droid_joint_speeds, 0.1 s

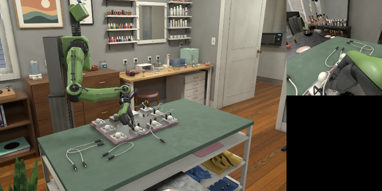R joints -7 50 101 -98 146, 382 -573 891, 44 -39 -81, -64 -77 2, 0, tips 15 36 125, 17 56 126, 7 45 63, -10 44 55. Torso joints 733. Base. Camera 304 -1720 1415, 12 95 -29, 99 -13 -2

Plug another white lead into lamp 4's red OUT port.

[0.00, 0.00, 0.00, 0.00, 0.00, 0.99, -0.001, -0.076, 0.025, -0.006, 0.071, 0.025, 0.000, 0.000, 0.000, 0.000, 0.000, 0.000, 0.000, 0.000, 0.000, 0.00]
